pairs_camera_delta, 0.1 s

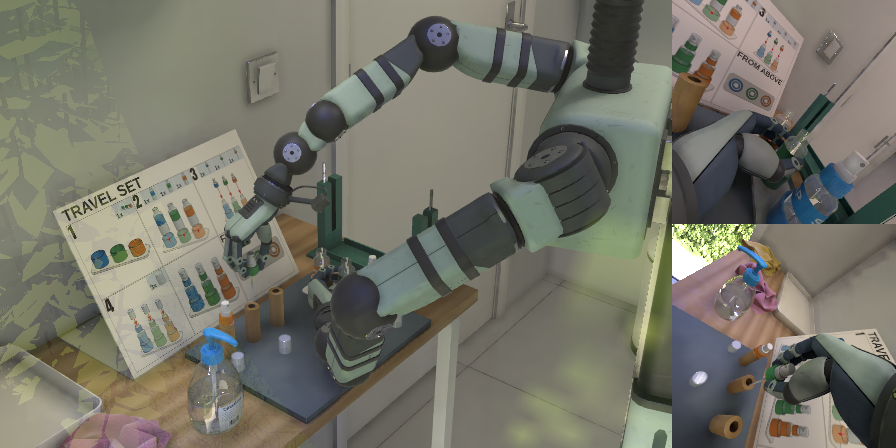R -141 70 1540, 0 88 47, -85 25 -46, 16, tips 14 23 104, 20 52 106, 5 51 105, -8 36 47. L 16 93 1678, 55 -35 76, 84 25 -49, 24, tips 12 -21 104, 20 -58 105, 3 -58 105, -9 -35 47. Base. Camera 953, 0 -88 -48

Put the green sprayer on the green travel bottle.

R: position x=+15 y=-22 z=+2 rotation rx=+0.0 ry=-12.4 rz=-6.9 grip=-15 thumb thumb_x=+1 thumb_y=+16 thumb_z=-5 index index_x=-2 index_y=-10 index_z=-3 middle middle_x=+0 middle_y=-6 middle_z=-3 ring ring_x=+0 ring_y=+0 ring_z=+0 | L: position x=+0 y=+0 z=+0 rotation rx=-0.1 ry=+0.1 rz=+0.0 grip=-15 thumb thumb_x=+5 thumb_y=-37 thumb_z=-18 index index_x=-2 index_y=+20 index_z=-7 middle middle_x=+1 middle_y=+19 middle_z=-8 ring ring_x=+0 ring_y=+0 ring_z=+0 | base forward=+0 left=+0 turn_left=+0.0
